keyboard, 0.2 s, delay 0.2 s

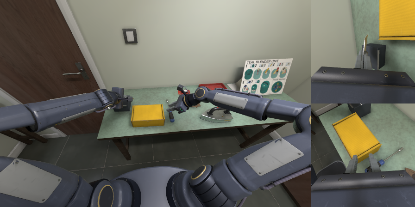R 88 491 418, -62 73 27, 40 0 92, 30. L -194 453 471, 11 66 74, -12 75 -65, 0. Base. Camera 645, 0 73 68, 100 0 0

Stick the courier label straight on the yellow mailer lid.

L> d28 f1 s8 k1 e8
